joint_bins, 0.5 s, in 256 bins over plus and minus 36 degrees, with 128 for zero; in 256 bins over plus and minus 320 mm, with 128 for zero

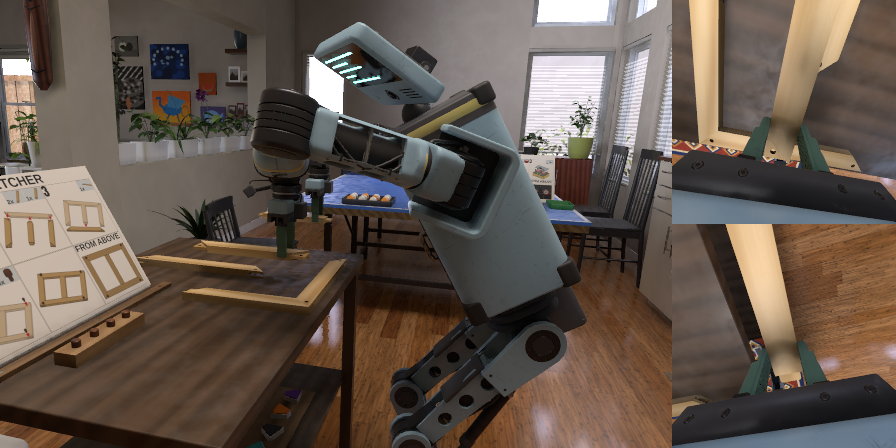R joints 135 66 -105 129 -86 85 -110, 399 -290 904, 1 -1 -100, -14 -99 0, 37. L joints 139 32 -109 121 100 -75 76, 414 115 905, 1 1 -100, -15 -99 -1, 37. Torso joints 369. Base. Camera 192 1168 1201, 10 -97 -21, -99 -11 3

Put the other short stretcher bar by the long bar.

128 128 128 128 128 128 128 1 119 44 143 82 137 132 169 63 128 128 128 128
